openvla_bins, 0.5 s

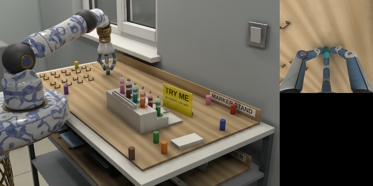R -169 -130 1879, 5 89 46, 90 15 -40, 22, tips 0 -17 147, 17 10 147, -17 10 147. Base. Camera 612, -2 -93 -37

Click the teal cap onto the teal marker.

128 129 129 128 128 128 0 128 137 124 117 122 122 139 122 122 128 128 128
